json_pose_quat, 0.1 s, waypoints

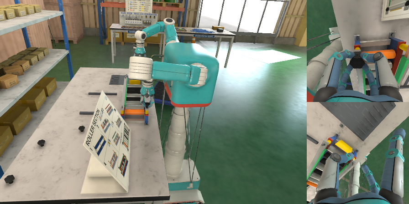R 273 -421 1068, 0 1 -100, -99 12 0, 32, tips 0 -23 123, 92 0 112, 0 23 123, -94 0 111. L 263 126 985, 0 0 -100, 80 60 0, 26, tips 0 17 122, 19 0 122, 0 -23 122, -21 0 122. Base. Camera 386 1143 1586, -14 -86 -49, -99 12 6
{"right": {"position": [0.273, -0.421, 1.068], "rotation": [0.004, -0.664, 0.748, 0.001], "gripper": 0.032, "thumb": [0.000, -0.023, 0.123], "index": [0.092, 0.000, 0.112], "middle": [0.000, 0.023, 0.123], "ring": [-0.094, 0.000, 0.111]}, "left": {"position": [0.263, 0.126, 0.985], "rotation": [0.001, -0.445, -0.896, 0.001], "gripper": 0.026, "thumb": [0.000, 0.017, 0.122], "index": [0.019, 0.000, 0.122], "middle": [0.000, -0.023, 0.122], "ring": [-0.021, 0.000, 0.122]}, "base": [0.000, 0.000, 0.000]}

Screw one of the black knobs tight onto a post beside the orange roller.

{"right": {"rotation": [0.000, -0.669, 0.743, 0.000], "thumb": [0.000, -0.022, 0.123], "index": [0.096, 0.000, 0.108], "ring": [-0.097, 0.000, 0.108]}, "left": {"position": [0.262, 0.124, 0.983], "rotation": [-0.002, -0.691, -0.723, 0.003], "gripper": 0.012, "thumb": [0.000, -0.003, 0.110], "index": [-0.003, -0.002, 0.110], "middle": [0.002, 0.004, 0.107], "ring": [0.003, -0.002, 0.109]}, "base": [0.000, 0.000, 0.001]}
